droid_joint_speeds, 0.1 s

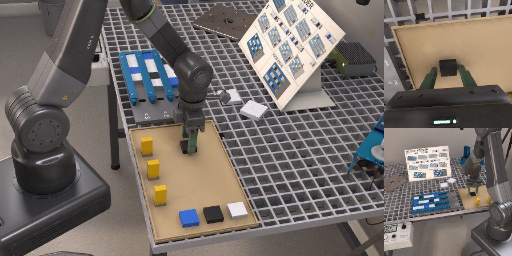R joints 9 35 109 0 35 17, 420 -126 895, 0 0 -100, -44 -90 0, 52. Torso joints 482. Camera -274 -863 1771, 53 56 -63, 76 -65 6

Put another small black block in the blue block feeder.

[0.01, 0.09, 0.00, 0.00, -0.09, -0.01, 0.53, 0.000]
